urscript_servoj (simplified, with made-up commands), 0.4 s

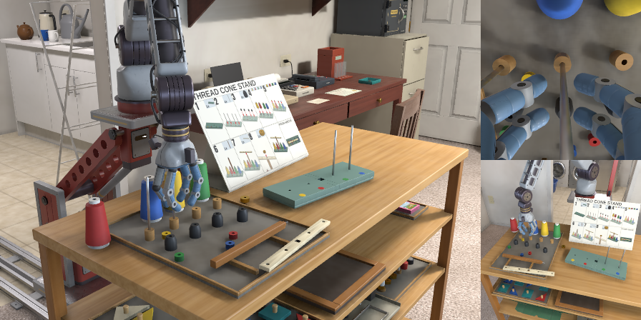R joints 33 47 101 0 32 -122, 686 -311 83, 0 0 -100, 2 100 0, 24, tips 18 -20 147, 18 20 147, -18 20 146, -18 -20 146. Torso joints 535. Base. Camera 1521 -1093 564, -61 73 -32, 77 64 0
servoj([0.5760, 0.8277, 1.7585, 0.0021, 0.5563, -2.1284])
rq_move(206)
set_thumb([0.018, -0.020, 0.147])
set_index([0.018, 0.020, 0.147])
set_middle([-0.018, 0.020, 0.146])
set_ring([-0.018, -0.020, 0.146])
set_torso([0.535])
set_base([0.000, 0.000, 0.0000])

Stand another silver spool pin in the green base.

servoj([0.5749, 0.8306, 1.7689, 0.0013, 0.5408, -2.1263])
rq_move(217)
set_thumb([0.018, -0.017, 0.147])
set_index([0.018, 0.017, 0.147])
set_middle([-0.018, 0.018, 0.146])
set_ring([-0.018, -0.018, 0.146])
